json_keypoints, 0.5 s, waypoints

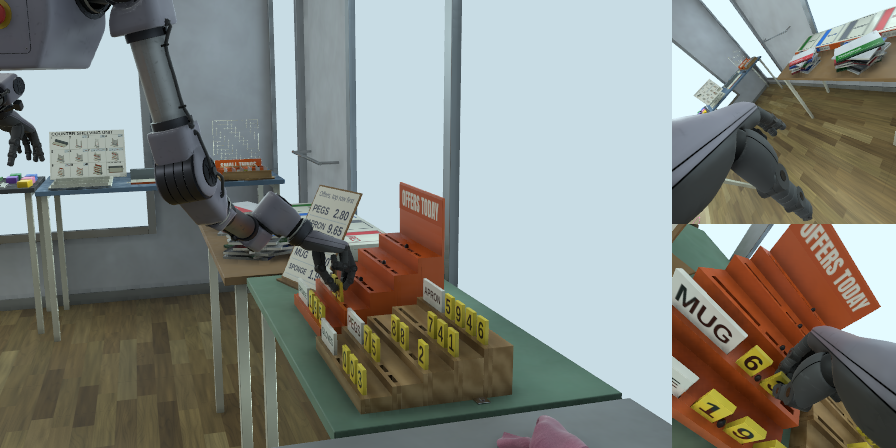R 408 -482 95, -7 -26 -96, 53 -83 18, 5, tips 15 35 124, 21 55 126, 5 55 125, -12 42 56, -28 39 51. L 593 425 346, 0 0 -100, -100 0 0, 96, tips 15 12 123, 26 -105 124, 5 -106 125, -16 -106 122, -40 -102 103. Base. Camera -1168 -868 547, 95 24 -19, 24 -97 -2
{"right": {"points": [416.2, -451.6, 210.4, 401.1, -472.2, 92.5, 414.4, -492.8, 97.0], "thumb": [14.6, 35.2, 123.7], "index": [21.1, 55.4, 125.8], "middle": [5.0, 54.8, 125.2], "ring": [-11.7, 41.8, 56.1], "little": [-27.5, 39.1, 51.0]}, "left": {"points": [592.6, 424.6, 465.8, 534.6, 424.6, 345.8, 650.6, 424.6, 345.8], "thumb": [15.0, 12.0, 123.1], "index": [25.9, -105.4, 124.4], "middle": [5.0, -106.2, 125.3], "ring": [-16.1, -106.3, 121.7], "little": [-39.7, -102.0, 103.2]}, "base": [0.0, 0.0, 0.000]}

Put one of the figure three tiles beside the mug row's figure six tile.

{"right": {"points": [416.2, -451.4, 225.6, 396.4, -464.8, 106.1, 419.0, -499.9, 113.8], "thumb": [14.5, 28.4, 124.5], "index": [22.2, 64.4, 125.6], "middle": [5.0, 64.9, 124.7], "ring": [-11.6, 39.6, 62.5], "little": [-27.5, 38.0, 56.2]}, "left": {"points": [592.6, 424.6, 465.9, 534.7, 424.6, 345.9, 650.7, 424.6, 346.0]}, "base": [0.2, 0.1, 0.000]}
